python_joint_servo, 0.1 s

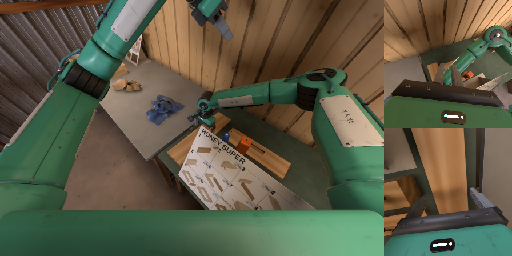R joints 93 19 -117 87 -86 64 -68, 612 -69 871, 0 0 -100, 72 70 0, 110. L joints 92 10 -51 84 89 -84 -2, 610 -108 1337, 17 -68 -71, -97 -24 0, 18. Torso joints 673. Base. Head 0 50. Camera 134 -1 1459, 64 0 -77, 0 -100 0
right.servo_j([1.618, 0.339, -2.040, 1.520, -1.502, 1.115, -1.187])
right.gripper.move(0.110)
left.servo_j([1.601, 0.177, -0.896, 1.465, 1.550, -1.472, -0.043])
left.gripper.move(0.018)
torso.move(0.673)
base.move(0.000, 0.000, 0.000)
head.move(-0.001, 0.873)

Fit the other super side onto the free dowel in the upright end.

right.servo_j([1.574, 0.285, -2.047, 1.424, -1.474, 1.154, -1.231])
left.servo_j([1.600, 0.177, -0.896, 1.464, 1.550, -1.472, -0.044])
